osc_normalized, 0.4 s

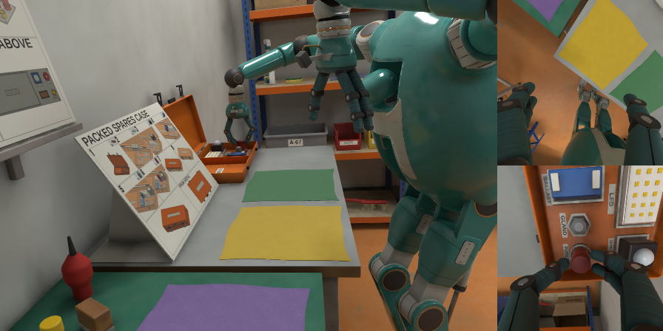R 482 -458 52, 0 0 -100, 96 -27 0, 31, tips 0 -25 145, 12 23 146, -12 25 146. L 356 269 250, -1 0 -100, 33 -94 0, 126, tips 0 75 145, 12 -74 147, -12 -74 147. Base. Camera 601 974 400, -9 -95 -30, -99 13 -9

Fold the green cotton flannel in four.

[-0.018, 0.030, 0.081, 0.000, 0.000, 0.000, 0.46, 0.000, 0.000, 0.000, 0.000, 0.012, 0.000, 0.000, 0.000, 0.000, -0.023, -0.065, -0.069, 0.000, 0.000, 0.069, -1.00, 0.000, -0.025, 0.000, 0.000, 0.025, 0.000, 0.000, 0.025, 0.000, 0.000, 0.000, 0.000]
